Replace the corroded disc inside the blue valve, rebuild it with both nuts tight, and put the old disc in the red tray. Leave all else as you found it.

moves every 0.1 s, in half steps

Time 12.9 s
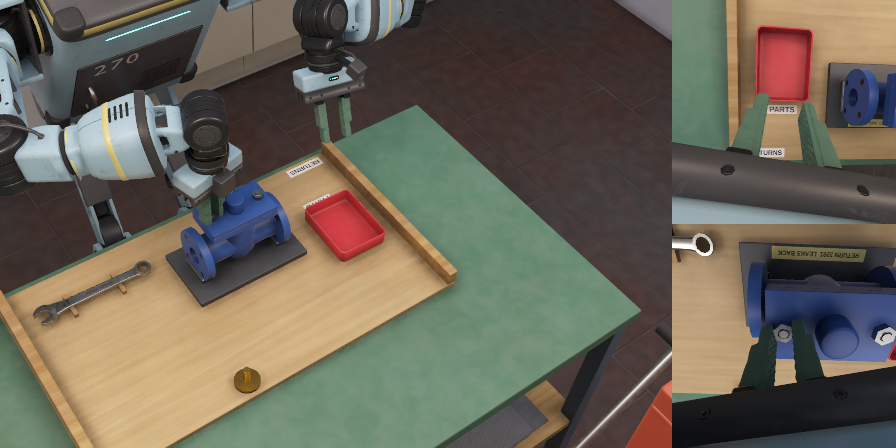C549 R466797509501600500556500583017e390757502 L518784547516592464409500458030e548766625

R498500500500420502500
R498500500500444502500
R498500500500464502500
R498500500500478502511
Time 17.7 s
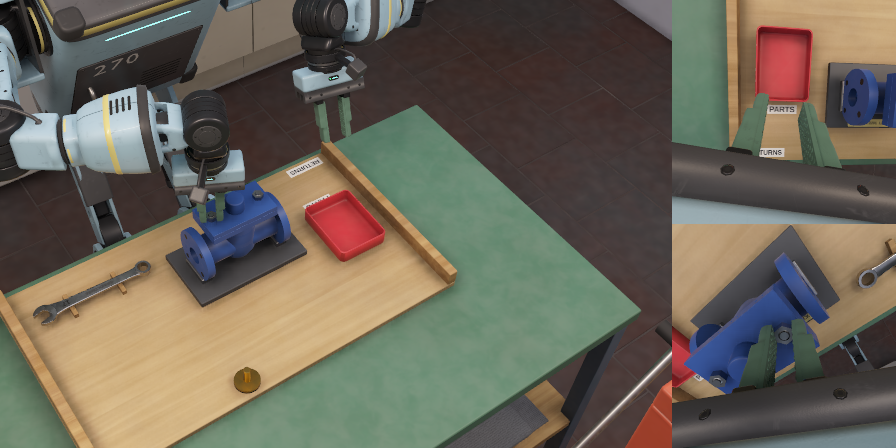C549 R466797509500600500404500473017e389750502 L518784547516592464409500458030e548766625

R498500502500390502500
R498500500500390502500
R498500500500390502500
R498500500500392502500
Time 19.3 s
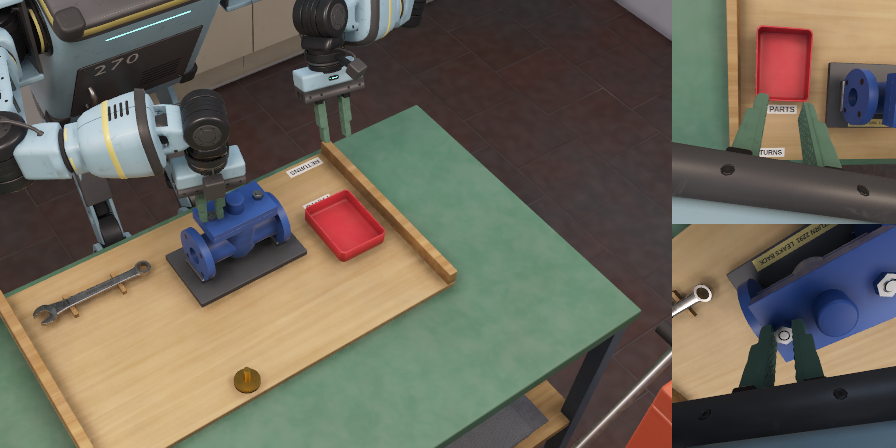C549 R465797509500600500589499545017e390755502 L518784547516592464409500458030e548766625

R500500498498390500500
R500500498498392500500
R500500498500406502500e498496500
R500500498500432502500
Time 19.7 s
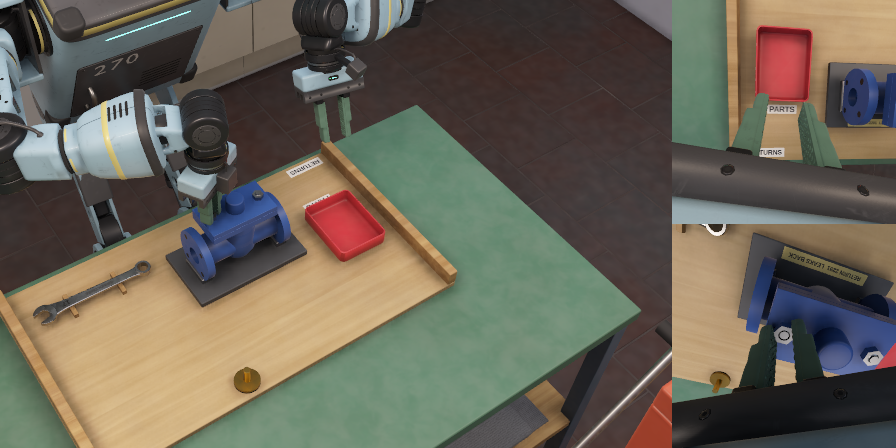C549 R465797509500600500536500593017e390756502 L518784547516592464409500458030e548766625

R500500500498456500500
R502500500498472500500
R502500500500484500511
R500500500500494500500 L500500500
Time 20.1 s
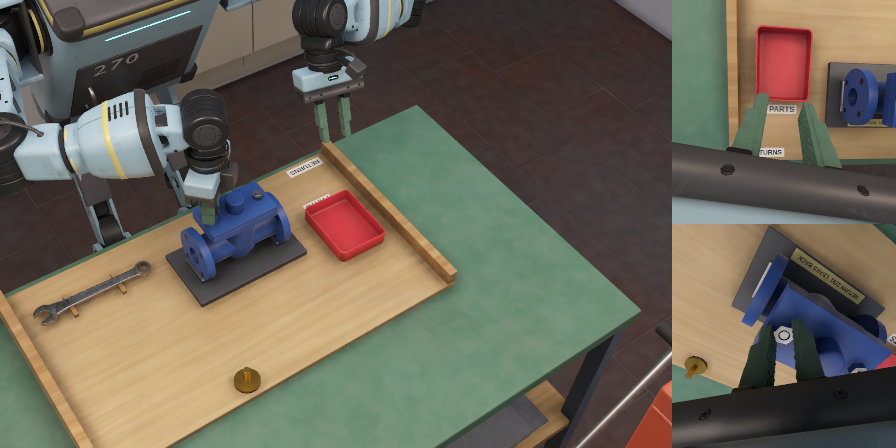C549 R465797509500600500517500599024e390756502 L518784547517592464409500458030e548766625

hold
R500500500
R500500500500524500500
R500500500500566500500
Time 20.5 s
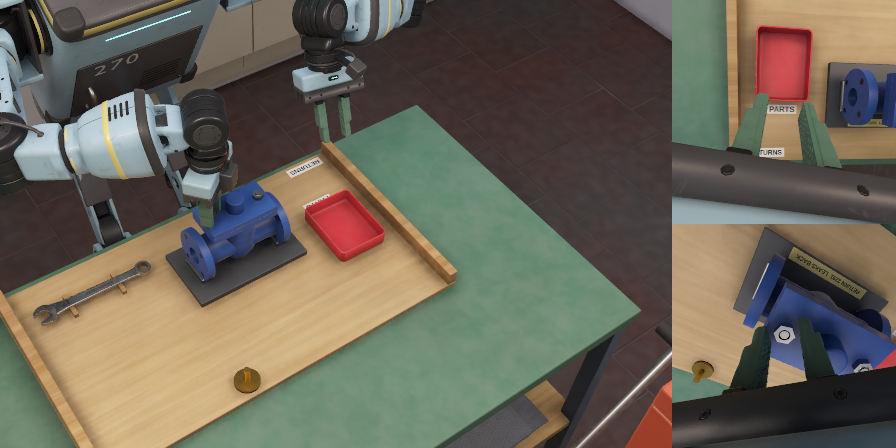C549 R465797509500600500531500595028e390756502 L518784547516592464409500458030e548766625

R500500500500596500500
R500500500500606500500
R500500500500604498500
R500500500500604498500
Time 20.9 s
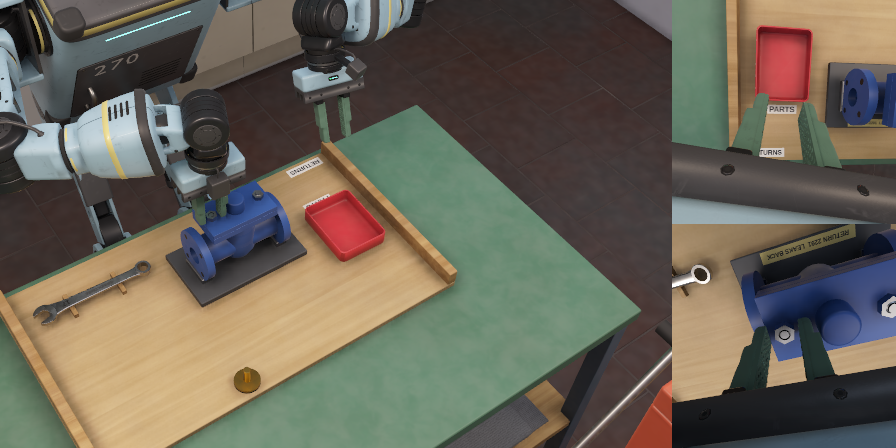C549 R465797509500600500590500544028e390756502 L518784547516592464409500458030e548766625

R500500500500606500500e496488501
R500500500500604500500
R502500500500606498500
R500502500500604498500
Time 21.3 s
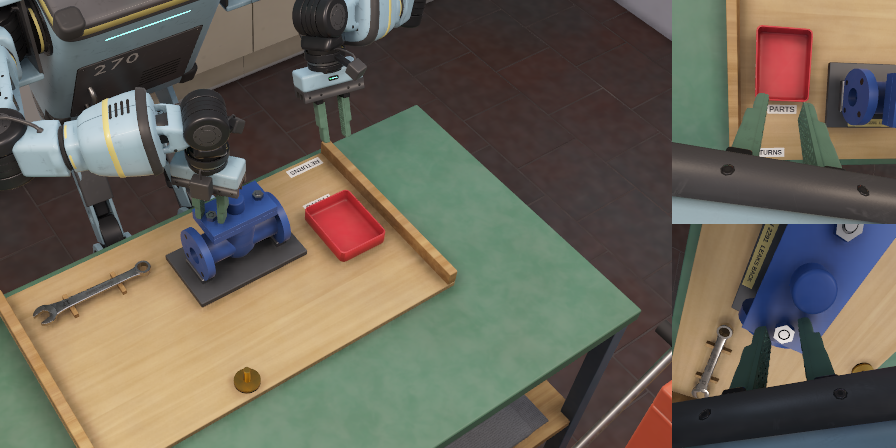C549 R466797509500600500594500466028e390754502 L518784547516592464409500458030e548766625

R500500500500606500500
R500500500500606500500
R500500500500606500500
R500500500500606498500
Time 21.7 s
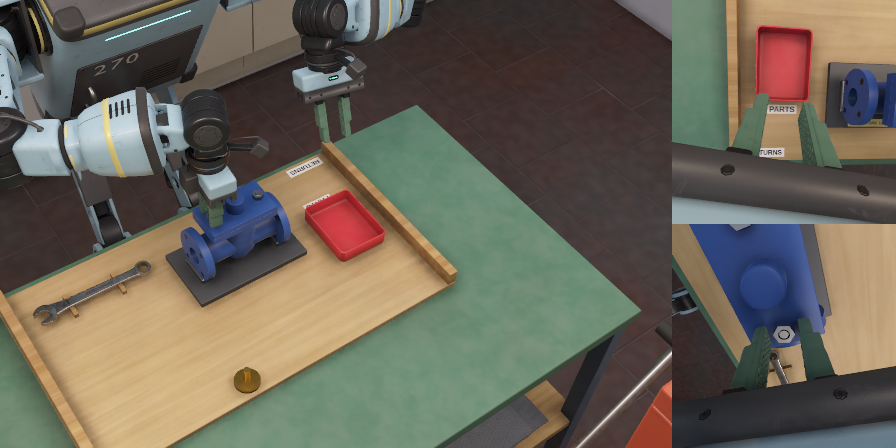C549 R466797509500600500541500409028e390753502 L518784547516592464409500458030e548766625

R500500500500606498500
R500500500500606500500e496490501
R500498500500604500500
R500498500500604500500
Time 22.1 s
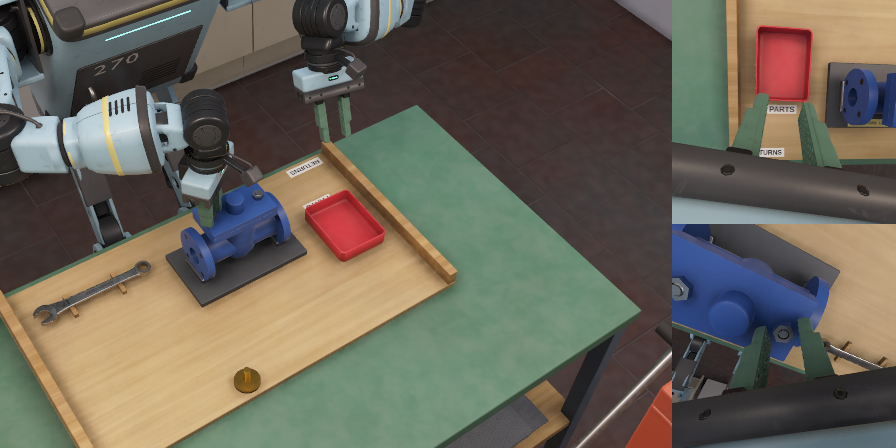C549 R466796509500600500463500407028e390752502 L518784547516592464409500458030e548766625

R500502500500604500500
R500500500500606500500
R500500500500606498500
R500500500498606498500e494484501
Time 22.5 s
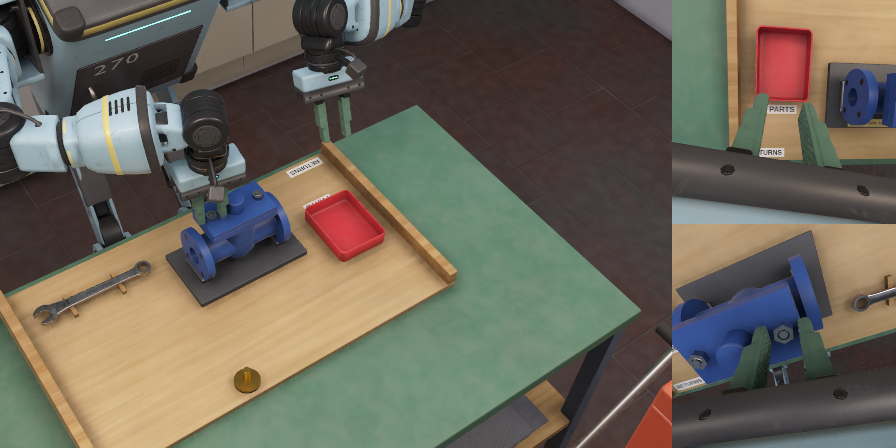C549 R465797509501600500407500463028e389751502 L518784547516592464409500458030e548766625

R500500500500604500500
R500498500500604500500
R500500500500606500500
R500500500500606500500
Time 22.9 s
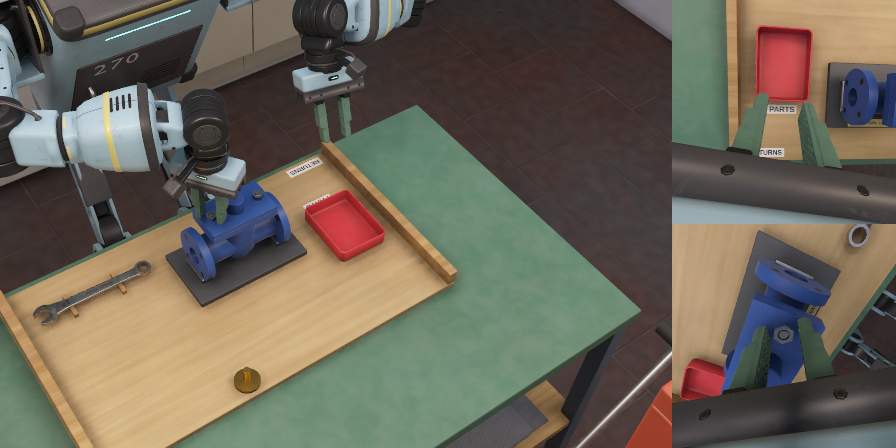C549 R465797509500600500409500541028e389748503 L518784547516592464409500458030e548766625

R500500500500582500500
R500500500500538500500
R500500500500510500500
hold
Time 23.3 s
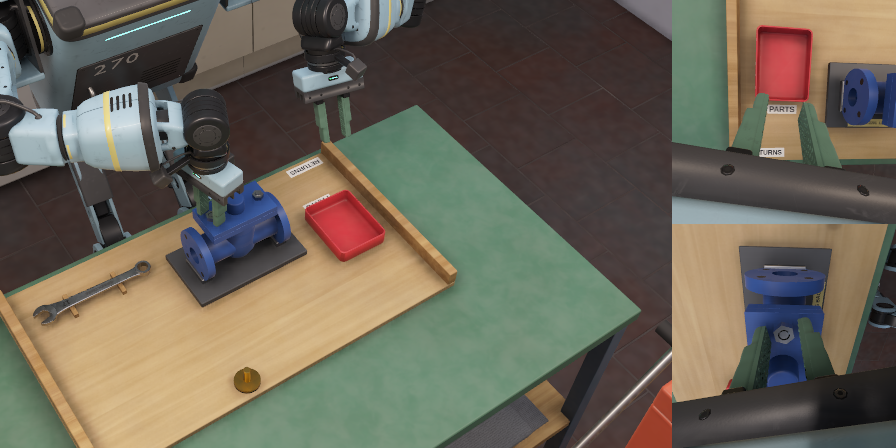C549 R466797509500600500424500564028e389747503 L518784547516592464409500458030e548766625

hold
R500500500500498500473
hold
hold
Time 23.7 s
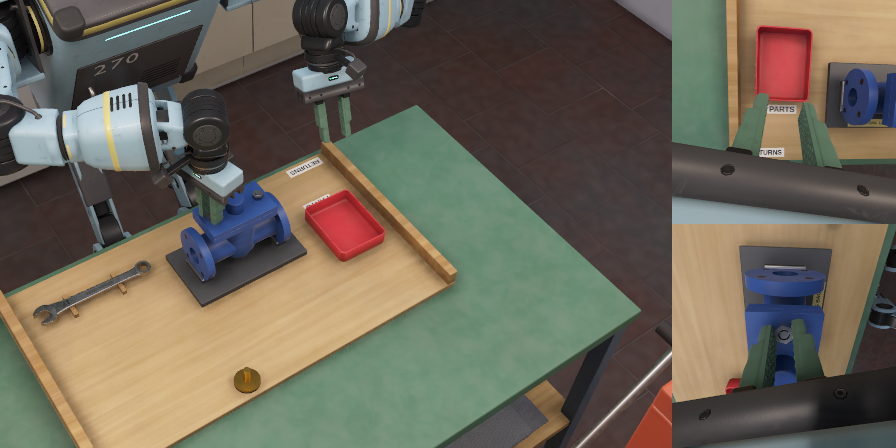C549 R466797509500600500423500564017e389747503 L518784547516592464409500458030e548766625

hold
R500500500500476500500
R500500500500432500500
R500500500500402500500
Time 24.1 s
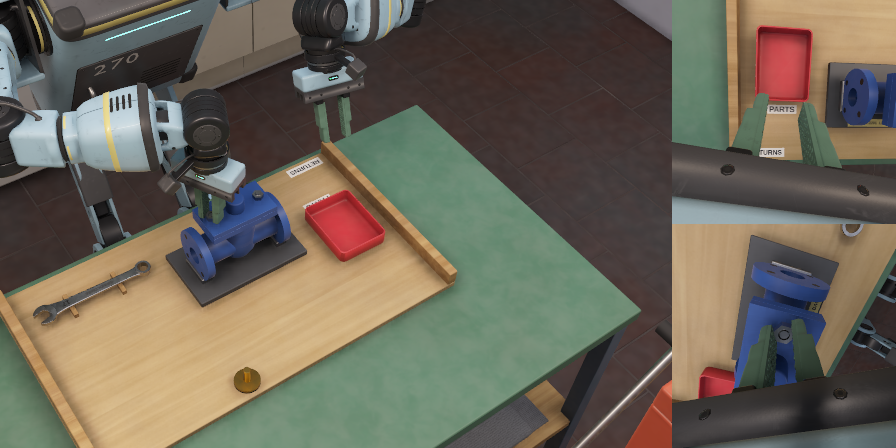C549 R466797509500600500406500535017e389748503 L518784547516592464409500458030e548766625

R500500500500392500500
R498500500500390502500e502504500
R498500500500390502500
R498500500500392502500
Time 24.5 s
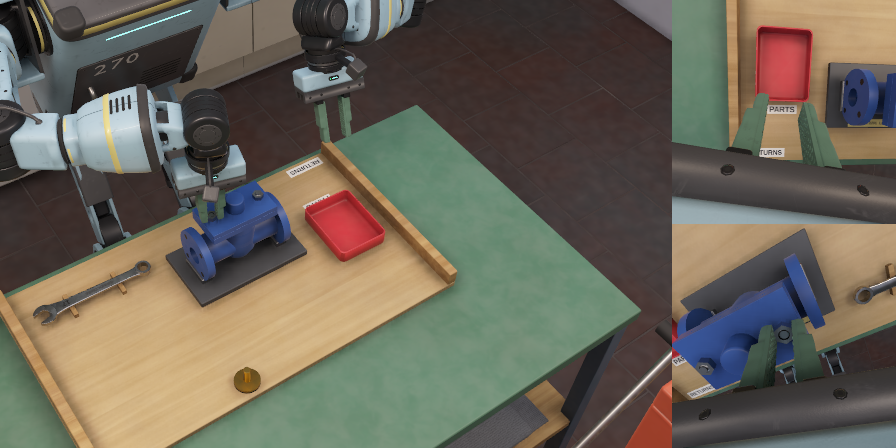C549 R466797509500600500411500454017e389750502 L518784547516592464409500458030e548765625

R498500500500390502500
R498500500500390502500
R498500500500392502500
R498500500500394502500
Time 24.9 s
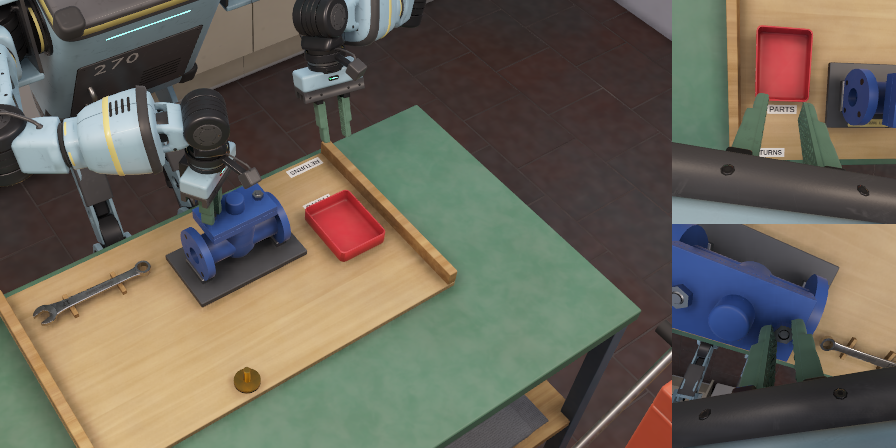C549 R466796509500600500475500403017e390752502 L518784547516592464409500458030e548766625

R498500500500392502500e500500500
R498500500500390502500
R498500500500390502500
R498500500500392502500
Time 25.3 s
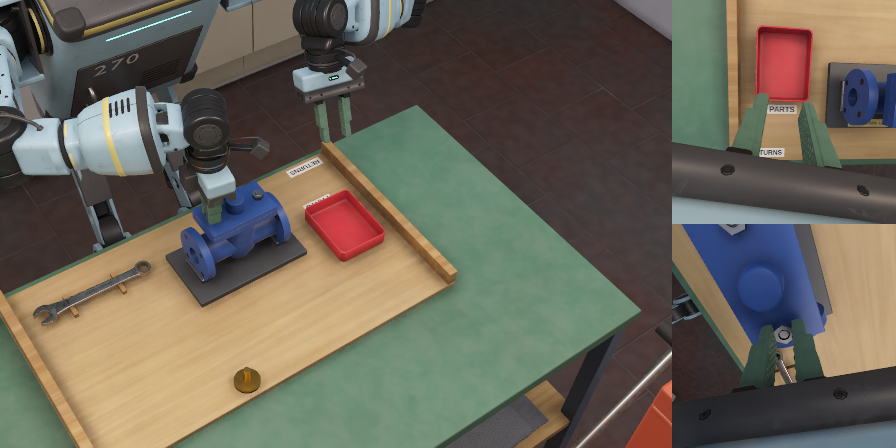C549 R466796509500600500555500416017e390753502 L518784547516592464409500458030e548766625

R498500498500392502500
R498500498500392502500
R498500498500392502500
R498500498500390502500e500502500
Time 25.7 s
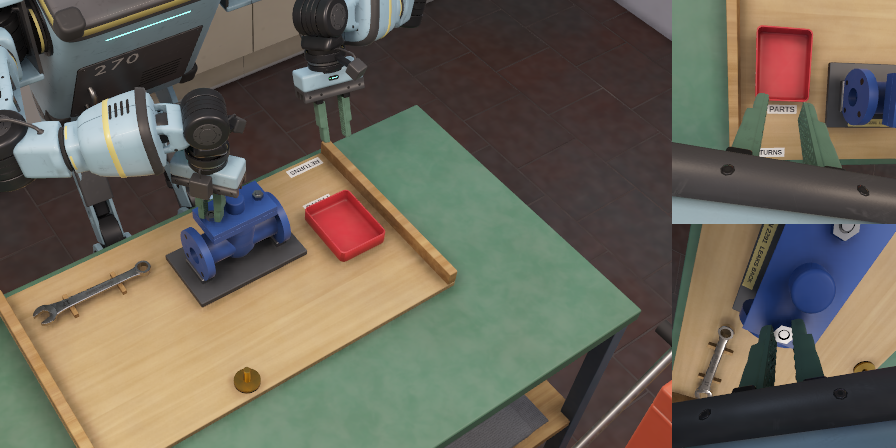C549 R466796509500600500599500484017e390755502 L518784547516592464409500458030e548766625

R500500498500392502500
R500500498500392502500
R500500498500390500500
R500500498500390500500
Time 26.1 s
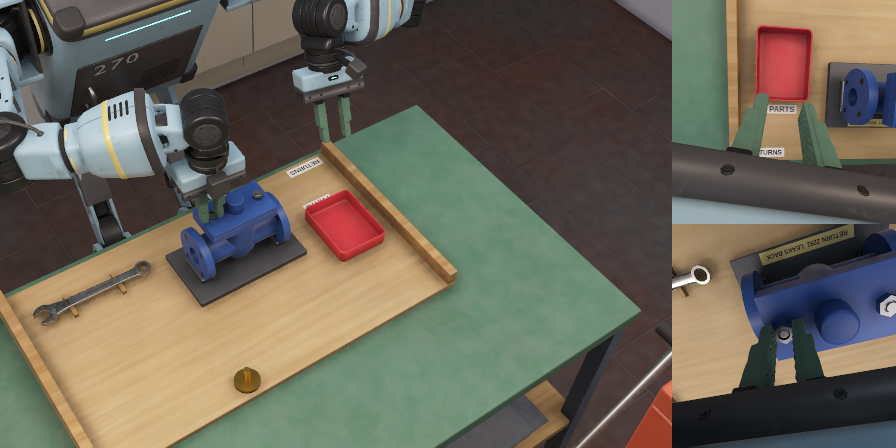C549 R465796509500600500578500562017e390756502 L518784547516592464409500458030e548766625

R500500500500390500500
R500500500500406500500e500498500
R500500500500432502500
R500500500500454500500
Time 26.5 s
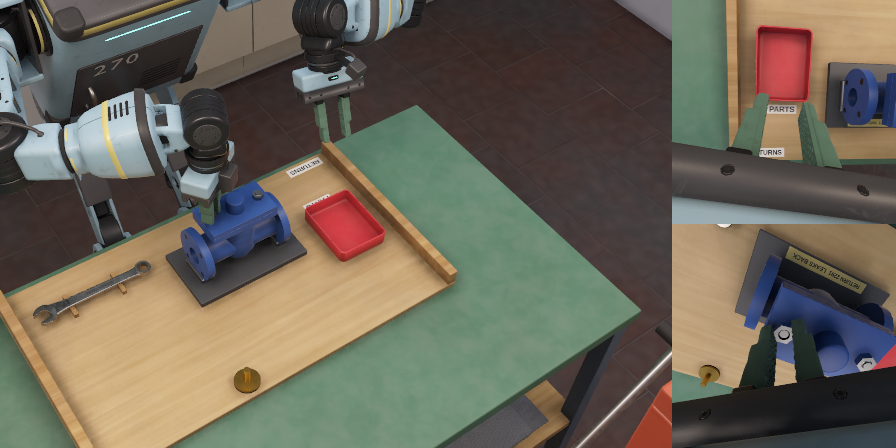C549 R465796509500600500527500596017e390756502 L518784547516592464409500458030e548766625

R500500500500472500500
R500500500500484500511
hold
hold
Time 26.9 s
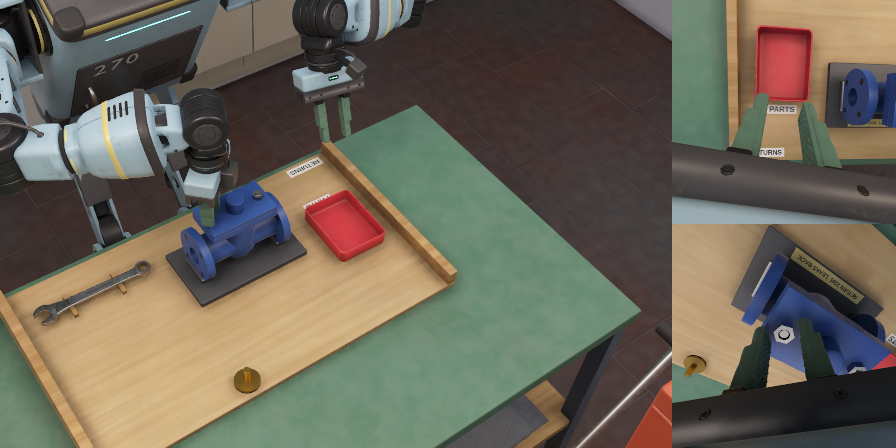C549 R465796509500600500517500599028e390756502 L518784547516592464409500458030e548766625

hold
R500502500500524500500
R500500500500568500500
R500500500500596500500
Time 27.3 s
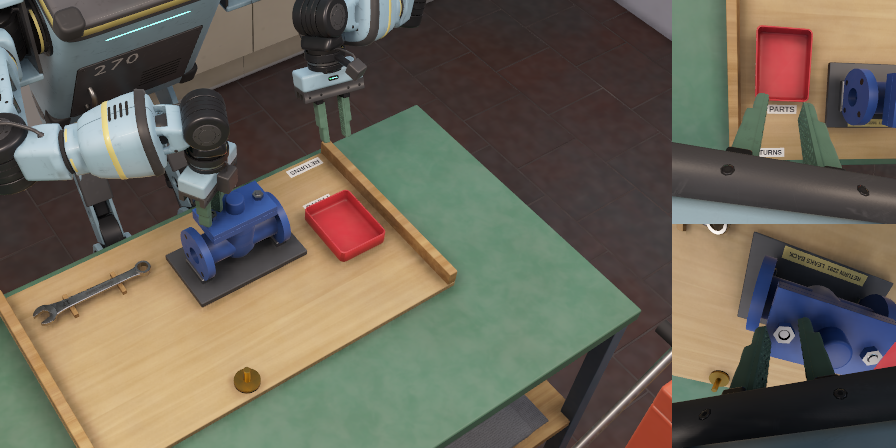C549 R465796509500600500549500587028e390756502 L518784547516592464409500458030e548766625

R500500500500604500500
R500500500500604500500
R500500500500606500500e498492500
R500500500500606500500
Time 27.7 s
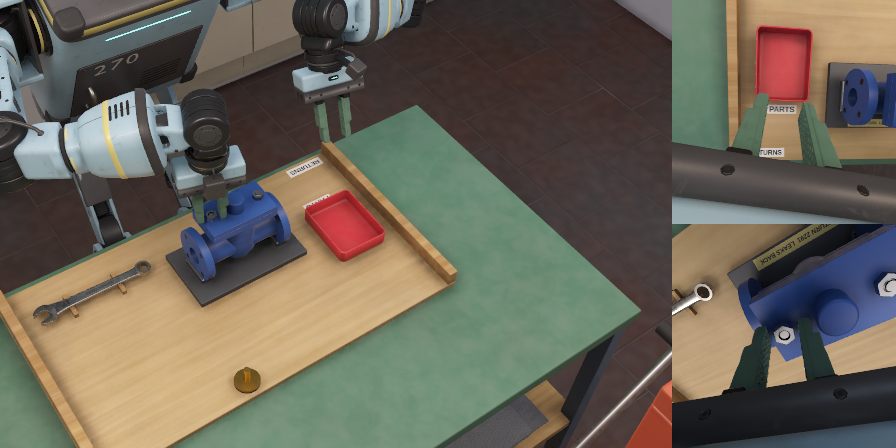C549 R465796509500600500597500526028e390755502 L518784547516592464409500458030e548766625

R500498500498604498500
R500500500500604498500
R500500500500606498500
R500500500500606500500e496490501
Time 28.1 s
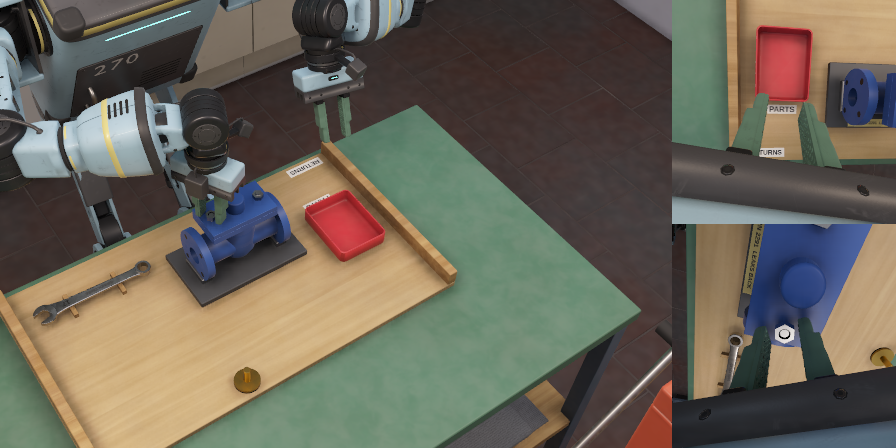C549 R465796509500600500585500448028e390754502 L518784547516592464409500458030e548766625

R500500500500606500500
R500500500500604500500
R500500500500604500500
R500500500500604498500
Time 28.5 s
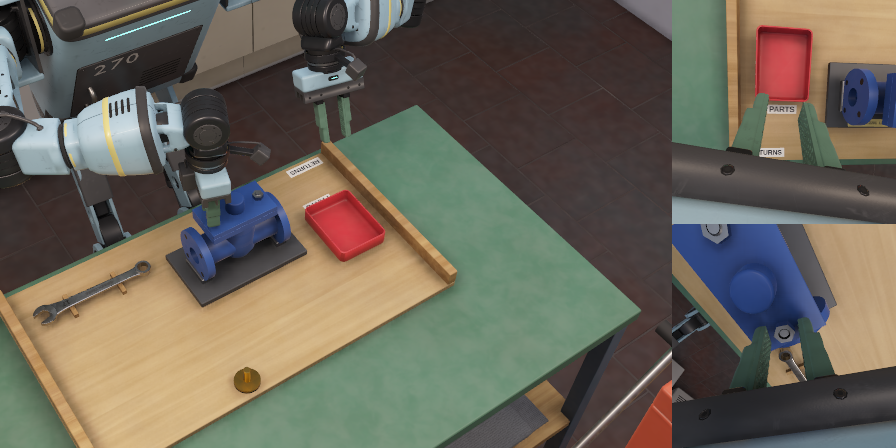C549 R465796509500600500532500405028e390753502 L518784547516592464409500458030e548766625

R500500500500606498500
R500500498500606500500
R500500500500604500500e500486502
R500500500500604500500
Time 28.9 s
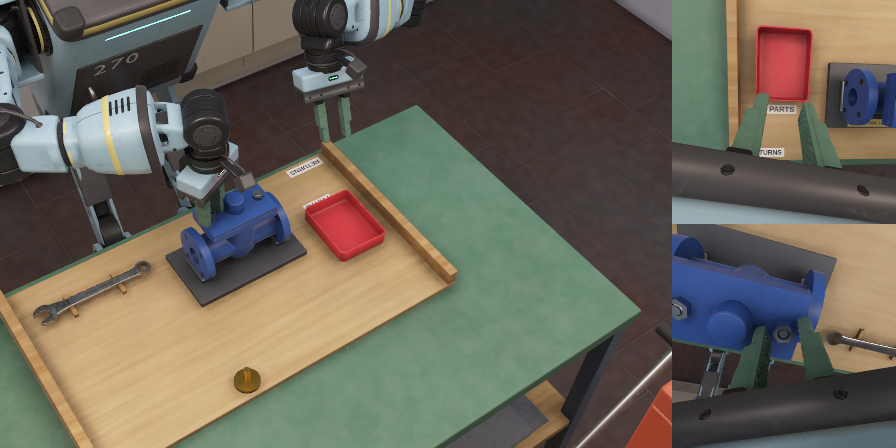C549 R465796509500600500445500417028e390751502 L518784547517592464409500458030e548765625

R500500500500606500500
R500500500500604498500
R500498500498604498500
R500500500500606500500
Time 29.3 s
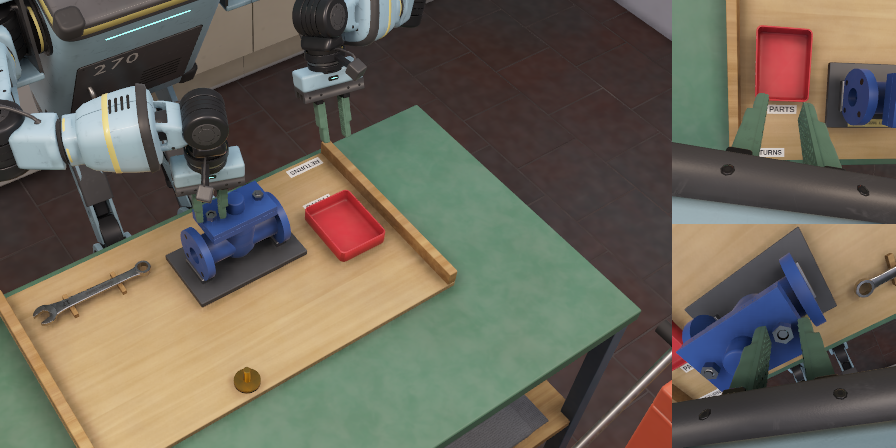C549 R465796509500600500402500482028e389750502 L518784547516592464409500458030e548765625

R500500500500606500500
R500500500500606500500e500486502
R500500500500604500500
R500500500500580500500
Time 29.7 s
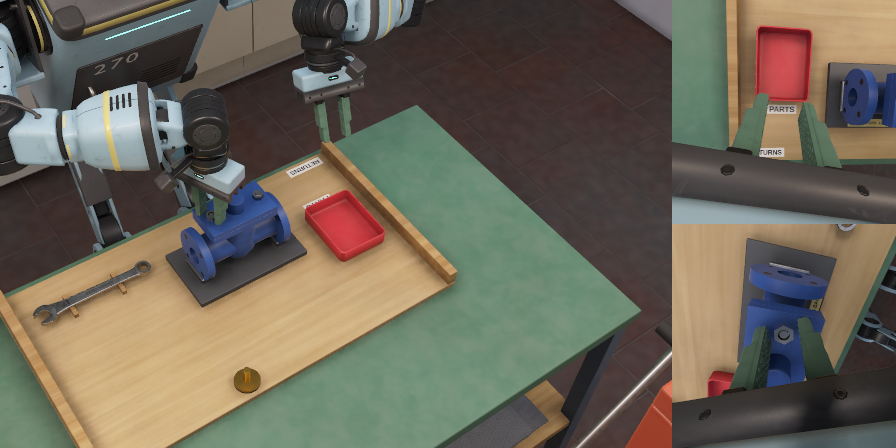C549 R465796509500600500413500550028e389747503 L518784547517592464409500458030e548765625

R500500500500538500500
hold
hold
R500500500500500500473
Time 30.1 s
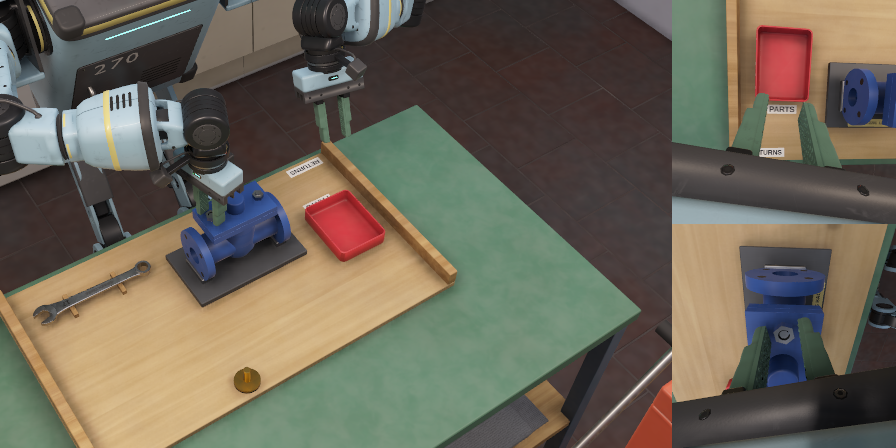C549 R465796509500600500423500564028e389747503 L518784547516592464409500458030e548765625

hold
hold
hold
R500500500500492500500
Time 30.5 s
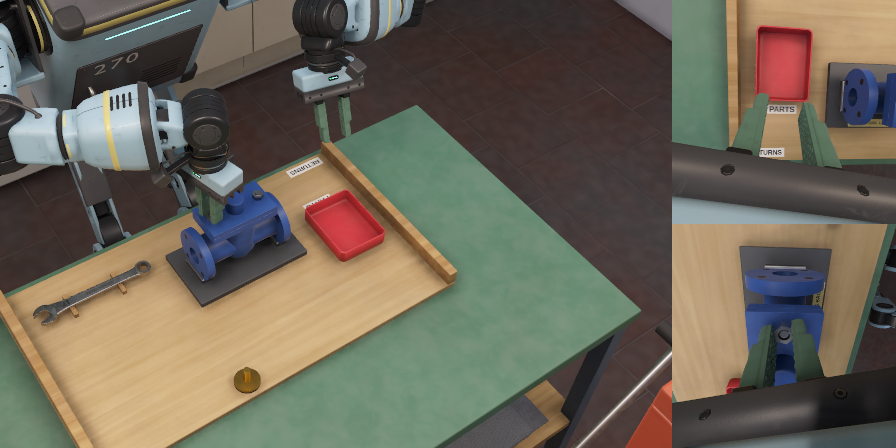C549 R465796509500600500423500564017e389747503 L518784547516592464409500458030e548765625

R500500500500454500500
R500500500500412500500
R500500500500394500500
R500500500500392502500
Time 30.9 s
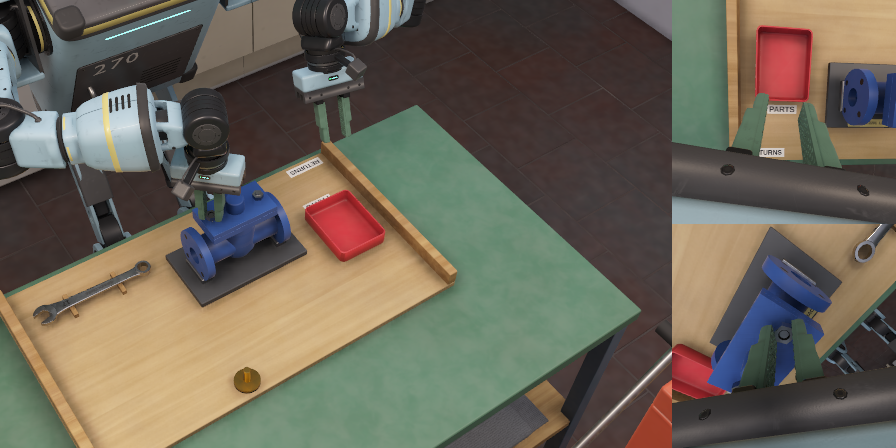C549 R466796509500600500401500514017e389749502 L518784547516592464409500458030e548765625

R498500500500392502500
R498500500500392500500
R498500500500392502500
R498500500500392502500e500500500
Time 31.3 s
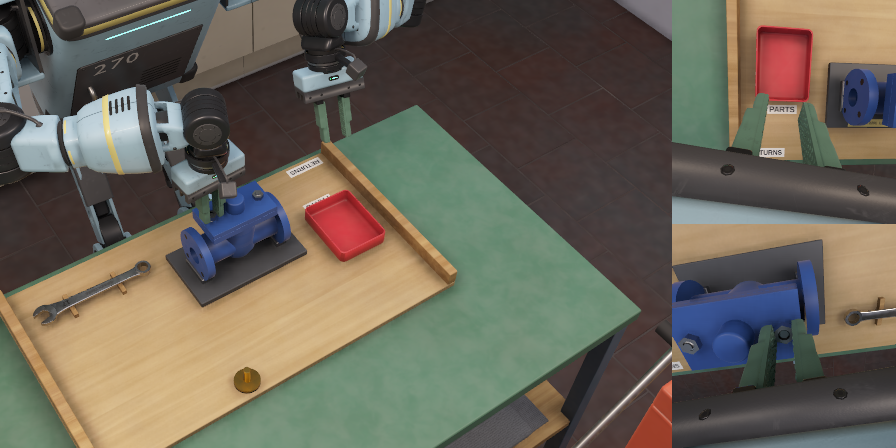C549 R466796509500600500430500429017e390751502 L518784547516592464409500458030e548765625

R498500500500392502500
R498500500500392502500
R498500500500390502500
R498500500500390502500
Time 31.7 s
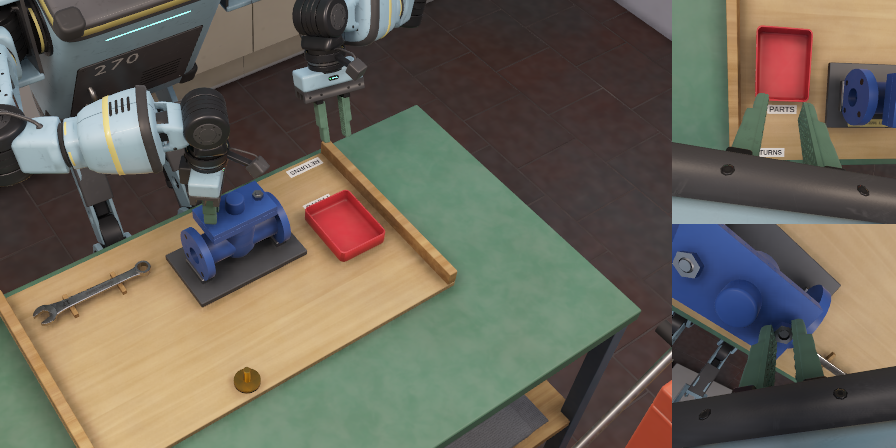C549 R466796509500600500506500400017e390752502 L518784547516592464409500458030e548766625

R498500500500390502500
R498500500500392502500
R498500498500390502500
R498500498500392502500e500500500
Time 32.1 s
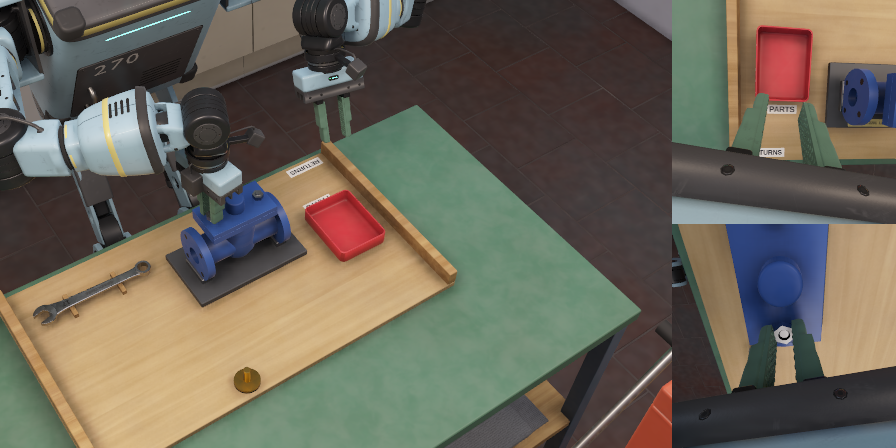C549 R466796509500600500578500437017e390754502 L518784547516592464409500458030e548766625

R498500498500392502500
R498500498500392502500
R498500498500392502500
R500500498500392500500
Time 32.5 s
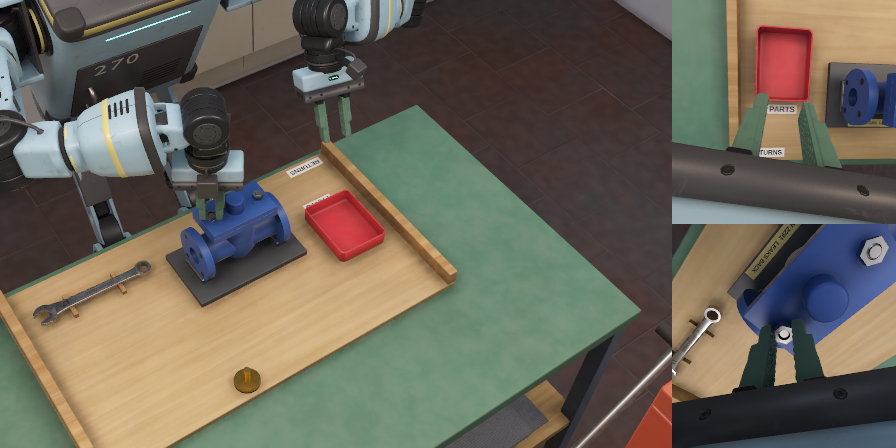C549 R466796509500600500599500515017e390755502 L518784547516592464409500458030e548766625

R500500498500390500500
R500500498500392502500
R500500498500390502500e498500500
R500500498500396500500
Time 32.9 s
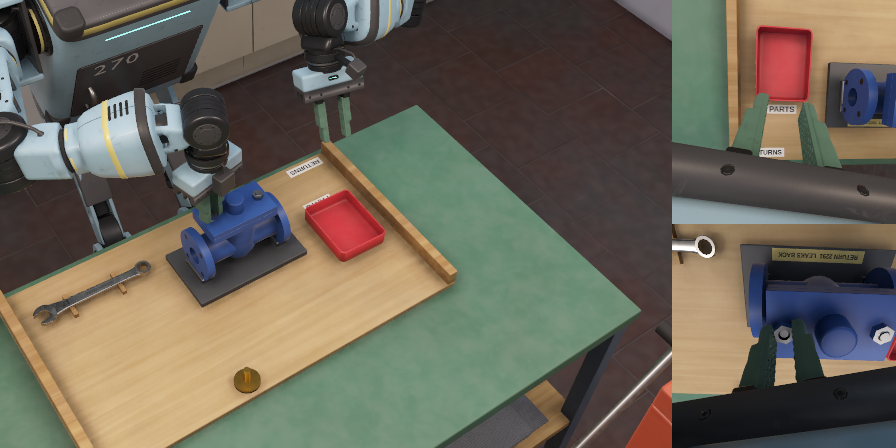C549 R465796509500600501564500577017e390756502 L518784547516592464409500458030e548766625

R500500500498420500500
R500500500498442500500
R500502500500464500500
R500502500500478500511
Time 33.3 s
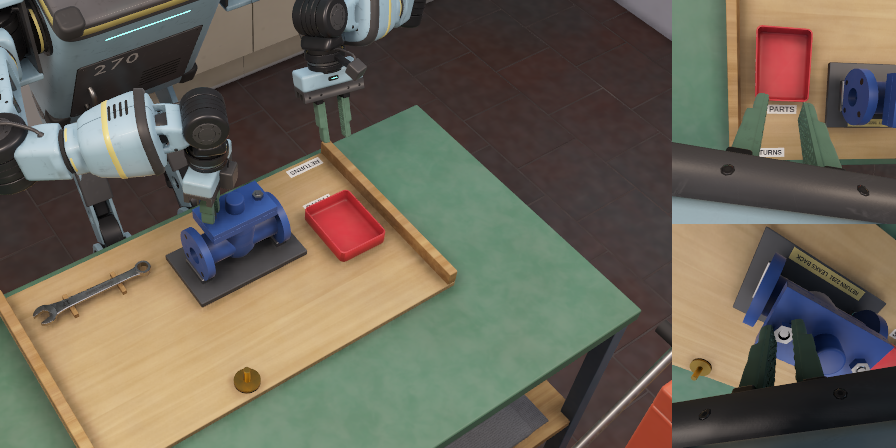C549 R465796509500600500522500598017e390756502 L518784547516592464409500458030e548766625

hold
R500500500500496500500
hold
R500500500500508500500
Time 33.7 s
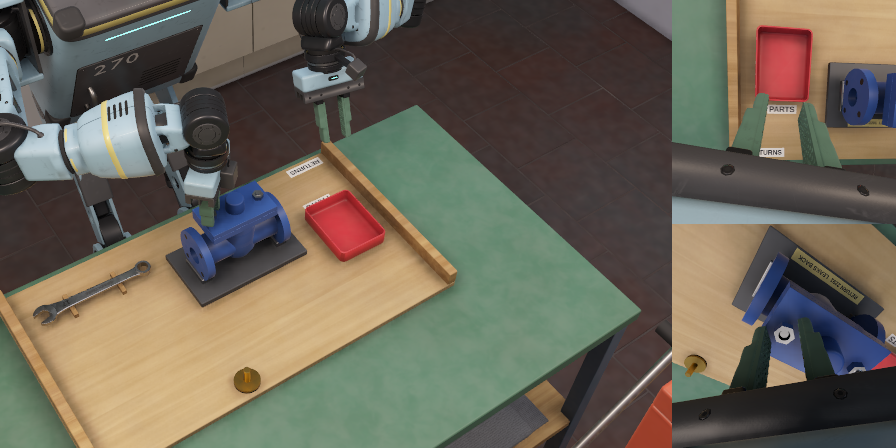C549 R465796509500600500517500598028e390756502 L518784547516592464409500458030e548766625

R500500500500546500500
R500500500500584500500
R500500500500602500500
R500500500500606498500e500492500
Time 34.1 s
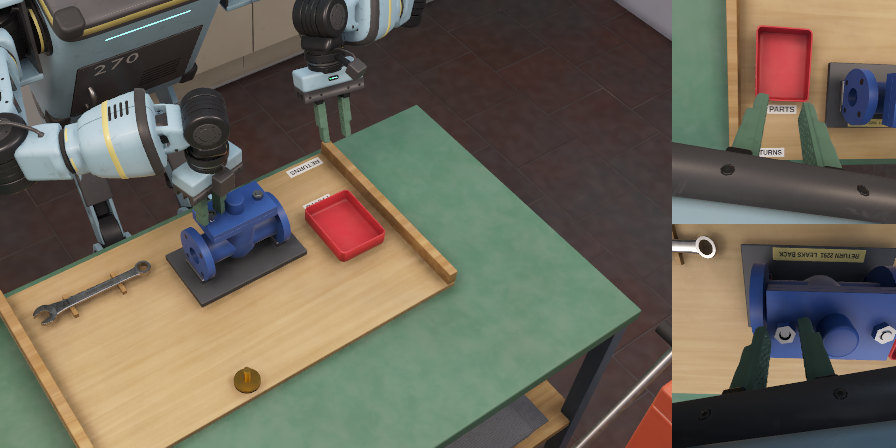C549 R465796509500600500572500569028e390756502 L518784547517592464409500458030e548766625

R502500500500606498500
R500500500500604500500
R500498500500606500500
R500500500500606498500
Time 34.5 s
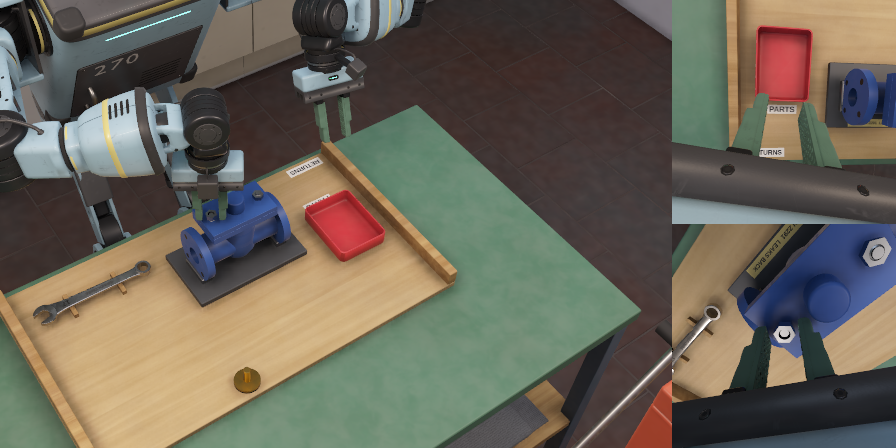C549 R465796509500600500600500496028e390755502 L518784547516592464409500458030e548766625

R500500500500606498500e498490500
R500500500500604500500
R500500500500604500500
R500502500500606500500
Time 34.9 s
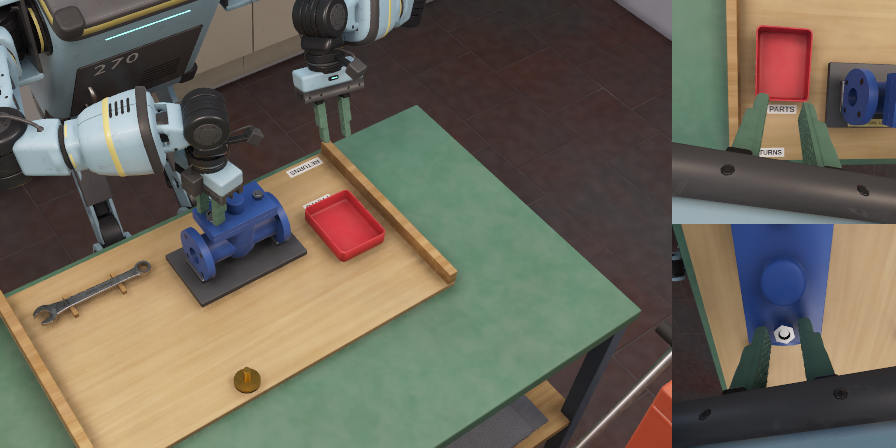C549 R465796509500600500567500425028e390753502 L518784547516592464409500458030e548766625

R500500500500606498500
R500500500500606498500
R500500500500606500500e496490501
R500500500500604500500
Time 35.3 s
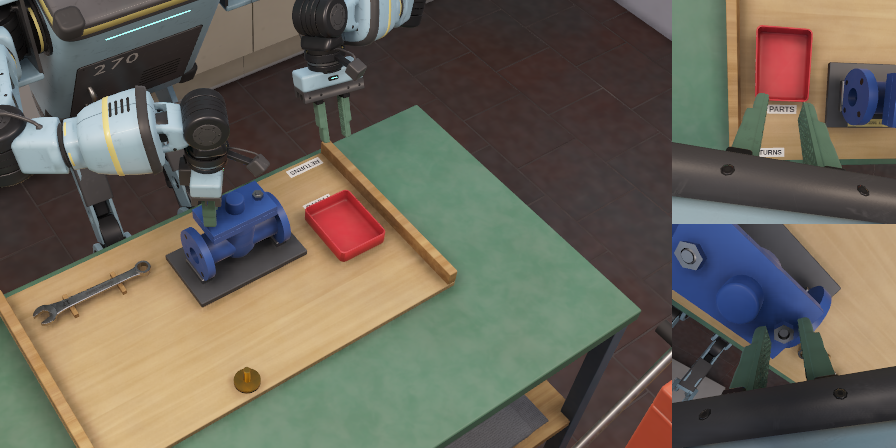C549 R465796509500600500491500400028e390752502 L518784547516592464409500458030e548766625

R500498500500604500500
R500500500500604500500
R500500498500606498500
R500500500500606498500
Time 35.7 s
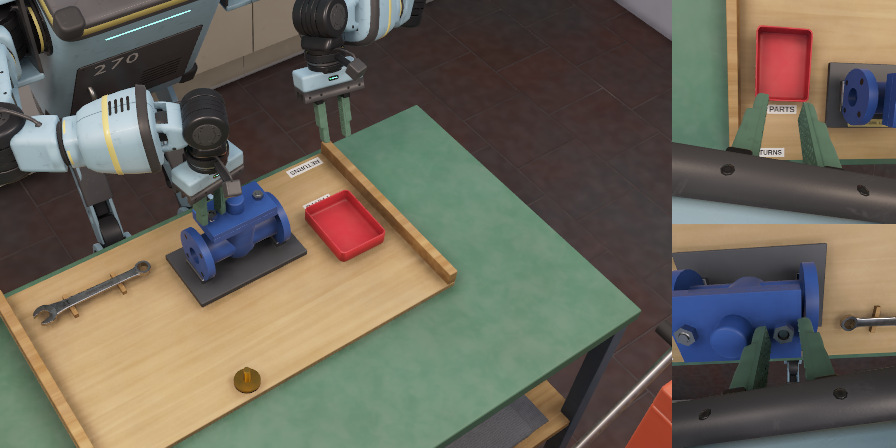C549 R466796509500600500430500429028e389751502 L518784547516592464409500458030e548765625

R500500500500606500500e500486502
R500500500500604500500
R500498500500604500500
R498500500500606500500
